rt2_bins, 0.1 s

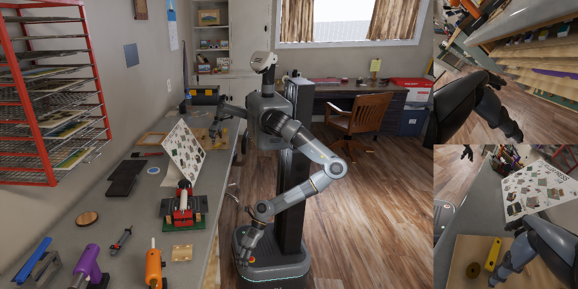R 279 -471 809, 1 2 -100, 64 77 2, 70, tips 17 -13 122, 29 104 124, 6 44 75, -13 40 67. L 240 436 634, 0 0 -100, -71 -70 0, 96, tips 17 13 122, 29 -106 123, 6 -107 125, -18 -107 121. Base. Camera 430 1312 1568, -8 -91 -41, -99 10 -4

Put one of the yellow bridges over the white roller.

0 128 128 121 128 128 128 68 128 128 128 128 128 128 128 128 128 128 128 128 128 128 128 128 128 128 0 128 128 128 128 128 128 128 128 128 128 128 128 128 128 128
